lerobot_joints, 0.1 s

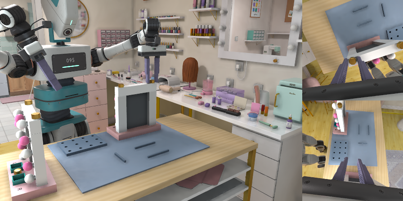R joints 138 56 -122 80 -47 86 133, 503 -301 306, 16 40 -90, 93 -36 0, 33. L joints 112 23 -92 61 -75 106 -167, 556 177 264, 0 0 -100, -44 -90 0, 34. Torso joints 364. Base. Camera 1338 -791 503, -61 75 -27, 78 63 1
{"right_j1.pos": 138.1, "right_j2.pos": 55.6, "right_j3.pos": -122.2, "right_j4.pos": 80.2, "right_j5.pos": -47.5, "right_j6.pos": 86.2, "right_j7.pos": 132.7, "right_grip.pos": 26, "left_j1.pos": 112.0, "left_j2.pos": 23.1, "left_j3.pos": -92.2, "left_j4.pos": 60.8, "left_j5.pos": -75.2, "left_j6.pos": 105.6, "left_j7.pos": -166.8, "left_grip.pos": 27, "t1.pos": 363.8, "forward.pos": 0.0, "left.pos": 0.0, "turn_left.pos": 0.0}

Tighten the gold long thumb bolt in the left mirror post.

{"right_j1.pos": 138.2, "right_j2.pos": 55.6, "right_j3.pos": -122.2, "right_j4.pos": 80.4, "right_j5.pos": -47.6, "right_j6.pos": 86.2, "right_j7.pos": 132.7, "right_grip.pos": 26, "left_j1.pos": 112.3, "left_j2.pos": 23.1, "left_j3.pos": -92.7, "left_j4.pos": 60.8, "left_j5.pos": -74.8, "left_j6.pos": 105.4, "left_j7.pos": -155.9, "left_grip.pos": 27, "t1.pos": 363.8, "forward.pos": 0.2, "left.pos": 0.0, "turn_left.pos": 0.0}
